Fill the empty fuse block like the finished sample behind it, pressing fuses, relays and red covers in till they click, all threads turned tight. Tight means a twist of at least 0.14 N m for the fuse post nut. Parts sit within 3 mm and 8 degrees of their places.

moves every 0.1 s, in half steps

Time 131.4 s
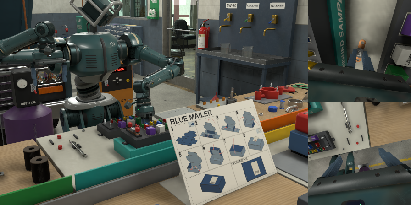C516 R394574576500600500416500446110e328548592 L495638592510597477460525588018e530574666

L500480500
L498458500500498500500
L496450501500488500500
L491458504502474502500
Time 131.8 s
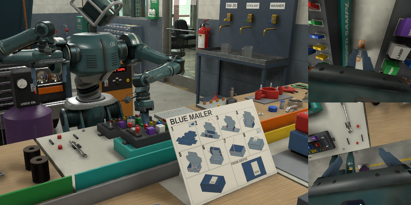C516 R394574576500600500416500446110e328548592 L494631592511597478455525586018e531571665

L479460507505460503500
L465460510507448505500
L453464510508442506500e470482466
L447472512506442507500e465490465
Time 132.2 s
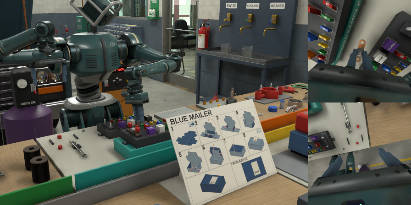C516 R394574576500600500416500446110e328548592 L486622594514598487425519563018e526568660

L443480513506442507500e467498471
L441484513506442507500
L439488514504444507500
L439492514502442508500
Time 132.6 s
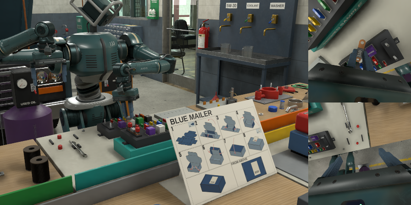C516 R394574576500600500416500446110e328548592 L475620596513599495406514532018e519568654

L439494512502442510500
L439496512502442510500
L437500510500442510500
L439502510498442509500
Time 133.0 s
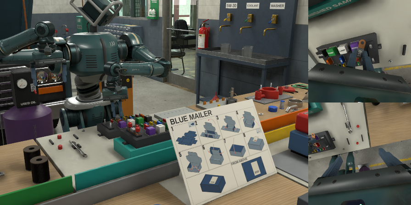C516 R394574576500600500416500446110e328548592 L462619598507600501401507490018e511572650

L443506509498442509500
L451510509498444509500
L464512506497454507500e487514497
L478512503497468505500
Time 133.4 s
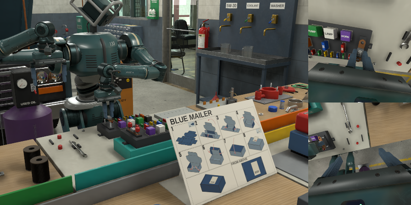C516 R394574576500600500416500446110e328548592 L450621600501600500414501449018e507576648

L488508501498482502500
hold
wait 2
L502502500
L502504498
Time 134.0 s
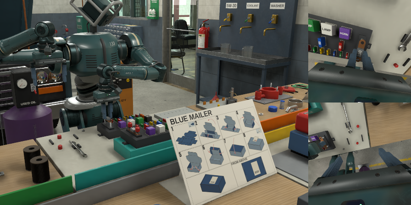C516 R394574576500600500416500446110e328548592 L449622600500600500417500445018e506577648

L502508498
L502510500
L500510500
L500510500
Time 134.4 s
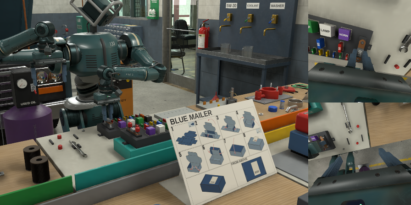C516 R394574576500600500416500446110e328548592 L450623600500600500416500445018e506578648

L500512500
L500512500
L500512500
L500512500
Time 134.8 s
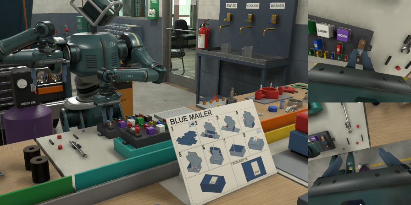C516 R394574576500600500416500446110e328548592 L450626600500600500416500445018e506579649

L500512500500498500500
L500510500
L500508500
hold
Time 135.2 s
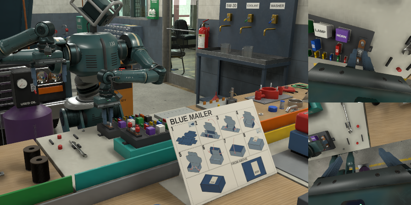C516 R394574576500600500416500446110e328548592 L450628600500600500417500444018e506580649

hold
L500500500
hold
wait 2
L500500500500500500512
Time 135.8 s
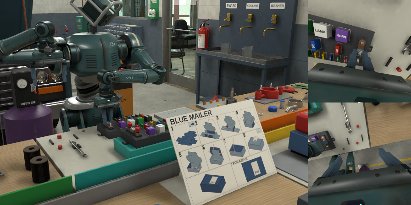C516 R394574576500600500416500446110e328548592 L450628600500600500417500444018e506580649

hold
hold
hold
hold
hold
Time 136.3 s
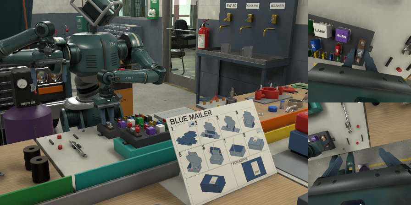C516 R394574576500600500416500446110e328548592 L450628600500600500417500444030e506580649

L500484500
L503468503500502500495
L516464525
L534470550500504500500
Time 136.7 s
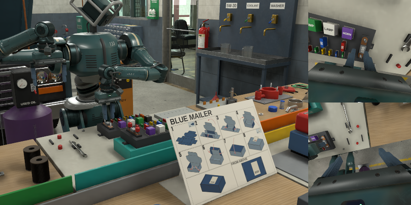C516 R394574576500600500416500446110e328548592 L452622604500600500416500445025e508578649

L548482569500508500500e570480538
L553494582500510500500e578476548
L557504588502512500500e574490557
L557510588502512500500
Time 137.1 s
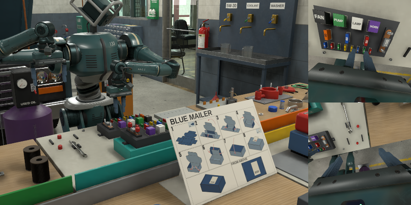C516 R394574576500600500416500446110e328548592 L463621621500600500412500452025e524575660

L557514588502512500500
L555516588502512500500
L555522588502512500500
L556528586500510500500
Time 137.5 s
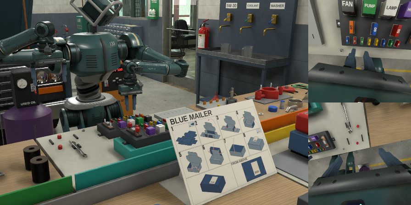C516 R394574576500600500416500446110e328548592 L475625640500600500408500460025e537577676

L554536584500510500500
L548540575502512498500
L535544554502510498500
L522542532502506500500
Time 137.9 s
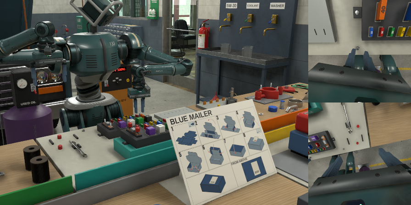C516 R394574576500600500416500446110e328548592 L484633654501600500406500467025e544579696

L509526514
L503510503
L500502500500500500500
hold
L500502500
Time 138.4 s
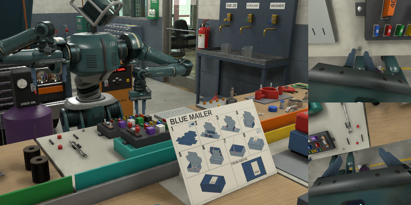C516 R394574576500600500416500446110e328548592 L484636655500600500405500467025e545581699

L502512500
L502524500500502500500
L502524500
L500516500e500500500
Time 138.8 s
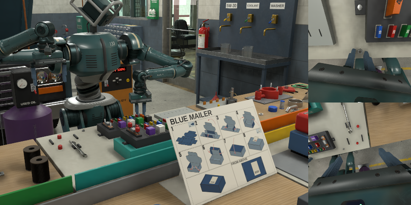C516 R394574576500600500416500446110e328548592 L485639655500600500405500468025e544582700

hold
hold
hold
L500500500500500500482
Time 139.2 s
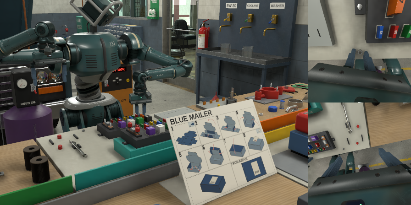C516 R394574576500600500416500446110e328548592 L485640655500600500405500468025e544582700

hold
hold
hold
hold
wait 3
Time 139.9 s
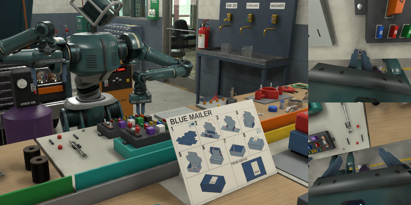C516 R394574576500600500416500446110e328548592 L485640655500600500405500468012e544582700

L500478500
L498454498500498500500
L489440486500492500500
L477440472500484500500
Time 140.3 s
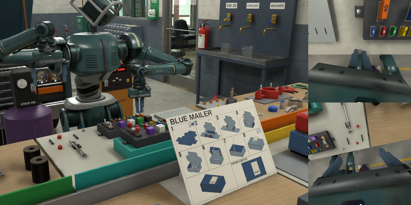C516 R394574577500600500416500446110e328548592 L483630653500600500407500464012e545579697

L459446452500472500500
L445458437500464500500
L436468426500460500500
L436478424500460500500e446492404
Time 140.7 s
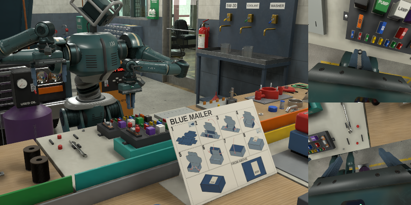C516 R394574576500600500416500446110e328548592 L471622639501600501419501441012e537578678

L436484424500460500500e447472411
L434490423498460502500e441472419
L434494423498460502500e435486428
L434496425498460500500
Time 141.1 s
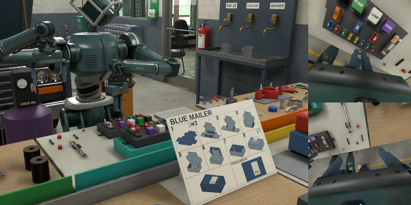C516 R394574576500600500416500446110e328548592 L457620622500600501440501420012e524574660

L434500423498460500500
L436506424498460500500
L452514441498468500500
L466518458498478500500
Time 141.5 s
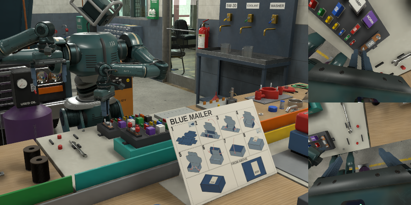C516 R394574576500600500416500446110e328548592 L445622608501600501463501407012e509574649

L483512479498488502500
L494504493
L500500500500500500500
hold
